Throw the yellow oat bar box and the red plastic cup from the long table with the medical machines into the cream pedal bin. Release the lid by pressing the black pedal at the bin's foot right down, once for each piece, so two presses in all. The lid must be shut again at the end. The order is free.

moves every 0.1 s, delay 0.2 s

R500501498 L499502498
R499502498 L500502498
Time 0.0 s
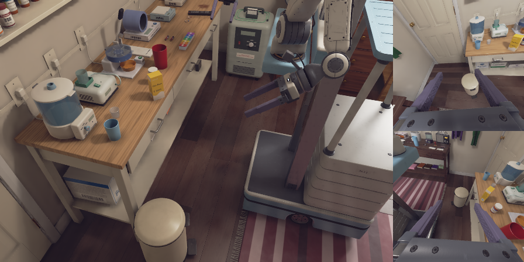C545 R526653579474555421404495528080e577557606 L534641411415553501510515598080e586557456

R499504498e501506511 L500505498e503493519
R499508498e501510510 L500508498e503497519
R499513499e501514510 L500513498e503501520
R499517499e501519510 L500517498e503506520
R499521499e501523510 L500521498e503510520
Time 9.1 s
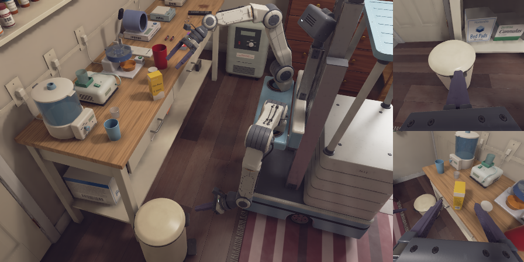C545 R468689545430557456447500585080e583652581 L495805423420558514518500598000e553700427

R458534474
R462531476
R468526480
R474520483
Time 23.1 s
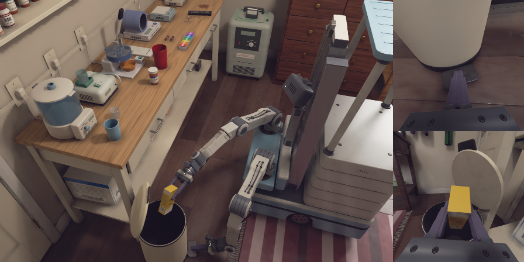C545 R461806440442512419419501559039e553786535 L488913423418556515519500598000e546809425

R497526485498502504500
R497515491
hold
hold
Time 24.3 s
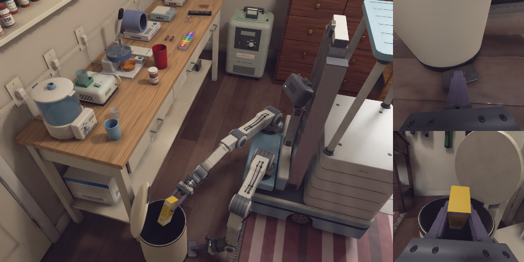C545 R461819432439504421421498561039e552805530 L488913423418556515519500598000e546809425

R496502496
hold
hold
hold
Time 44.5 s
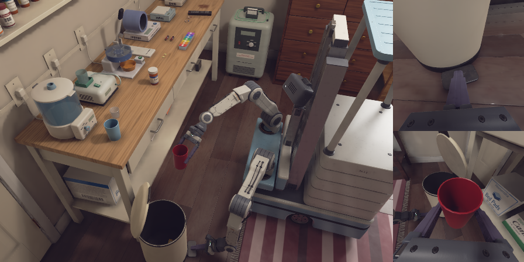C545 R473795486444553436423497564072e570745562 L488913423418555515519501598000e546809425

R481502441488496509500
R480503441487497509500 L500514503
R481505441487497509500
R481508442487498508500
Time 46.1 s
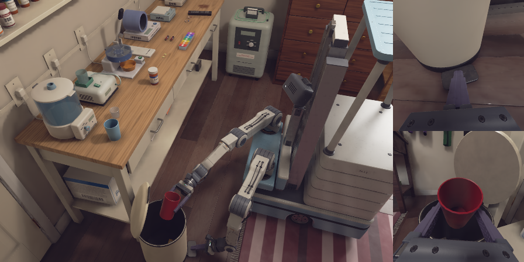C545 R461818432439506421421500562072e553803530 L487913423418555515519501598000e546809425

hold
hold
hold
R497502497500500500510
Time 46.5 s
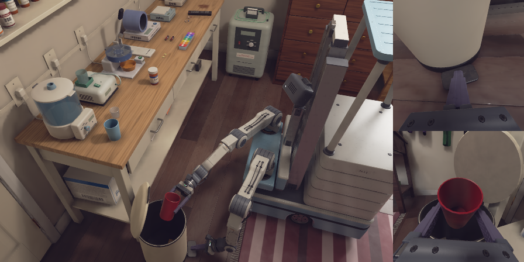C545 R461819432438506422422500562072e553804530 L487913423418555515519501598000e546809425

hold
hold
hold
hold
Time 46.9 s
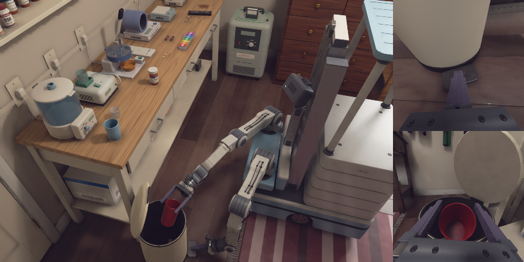C545 R461819432438506422422500562080e553804530 L487913423418555515519501598000e546809425

hold
hold
R496503497
R496504497
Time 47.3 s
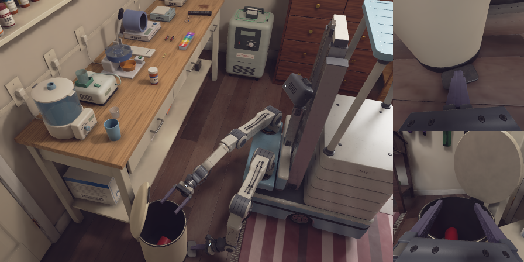C545 R461819432438506422422500562080e553804530 L487913423418555515519501598000e546809425

hold
hold
hold
hold
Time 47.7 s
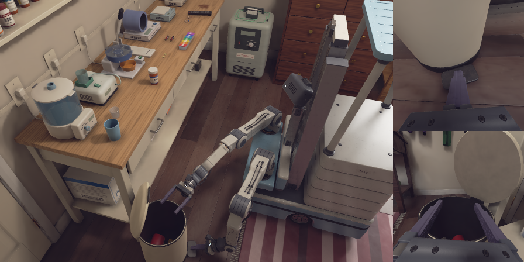C545 R461819432438506422422500562080e553804530 L487913423418555515519501598000e546809425

hold
R506506504506496497500
R517509512512493493500
R526511519518491491500
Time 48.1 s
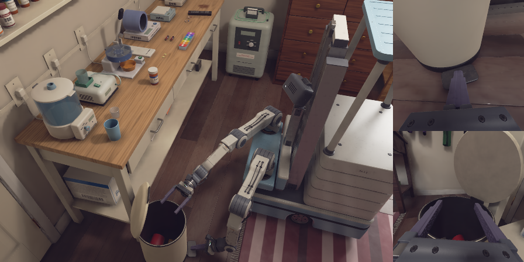C545 R461819432438506422422500562080e553804530 L487913423418555515519501598000e546809425

R531513523520490489500
R533515525521490489500
R534515527521491489500 L501512503
R533516529520495489500 L501504503
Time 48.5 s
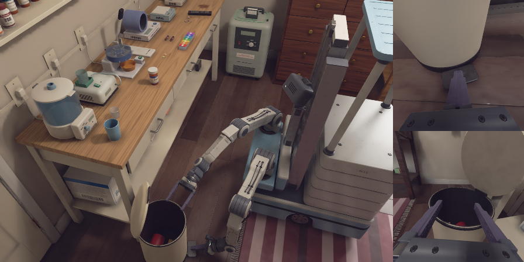C545 R469822438447524419416497554080e554787533 L487913423418555515519501598000e546809425

R530515530517498489500 L501493503
R521512523 L500481502
L500471500500499498500
R503504504503500498500 L501468499
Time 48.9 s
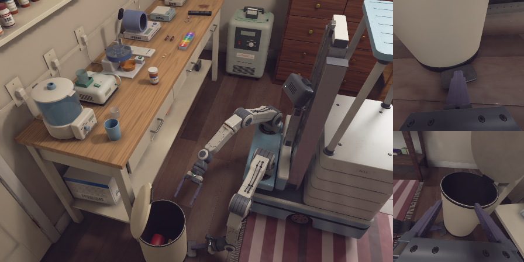C545 R479826447455546423413496549080e558772538 L488912424419556516519500598000e546808425

L501470499
L501480500
L500489500
hold
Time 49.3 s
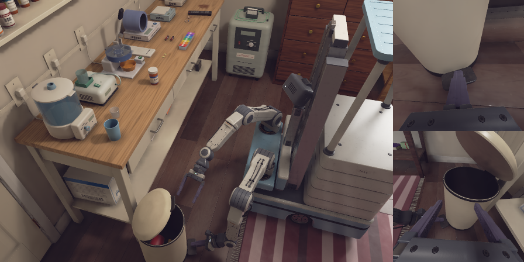C545 R482827450456549425413497549080e560769540 L488902424419557515518500598000e546798426

hold
L500502499
hold
hold
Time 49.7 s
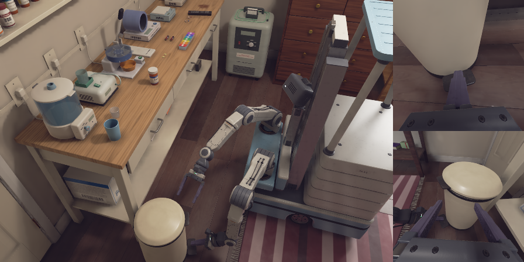C545 R482827450456549425413497549080e560769540 L488900424420557515518500598000e546795427

hold
R499500499
hold
hold
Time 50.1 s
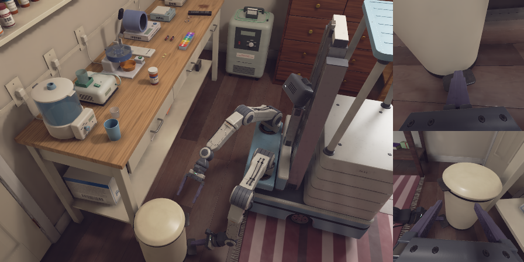C545 R482827450456549425413497549080e560769540 L488900424419557515518500598000e547795427

hold
R503492506 L508487498500500500540
R508482515 L517470496500500500540
R514471524 L527453494500500500540
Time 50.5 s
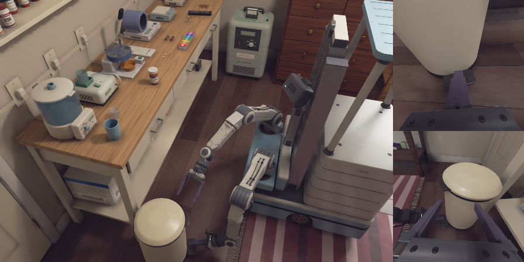C545 R482827450456549425413497549080e560768540 L488900424419557515518500598000e547795427

R517467529 L532445493500500500540
R517468528 L532446494
R515472525501500499500 L528453495
R509482516 L518469497
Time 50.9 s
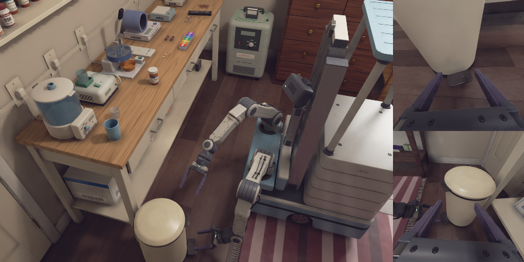C545 R485820456456549425413497549080e564760545 L495888423419557514518501598080e553783427

L510484498
R501498503
R500499500
hold
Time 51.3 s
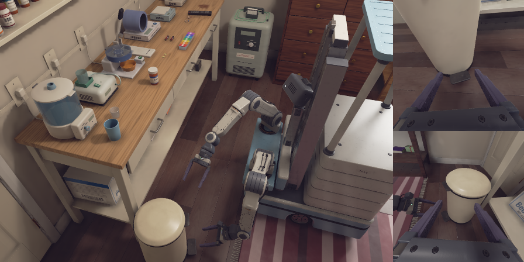C545 R489813463456550425413497549080e568752550 L502875421419557514518501598080e560771430

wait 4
R498500498
hold
hold
R499500499
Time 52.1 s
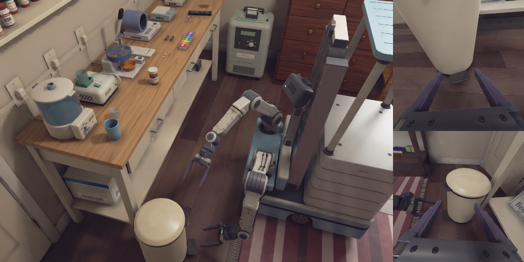C545 R490812463456550425413497549080e568752550 L502875421419557515518500598080e561771430

hold
hold
hold
hold
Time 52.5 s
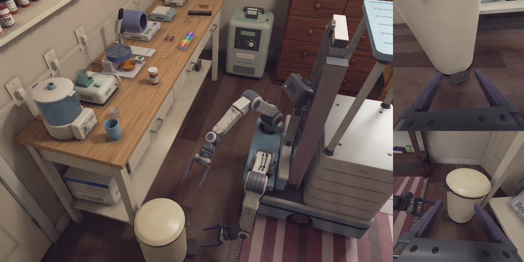C545 R489812463457550425413497549080e568752550 L502875421419557515518500598080e560771430

hold
hold
hold
hold
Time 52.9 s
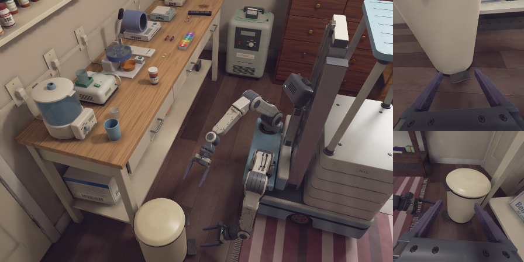C545 R489812463456550425413497549080e568752550 L502875421419557515518500598080e560771430

done
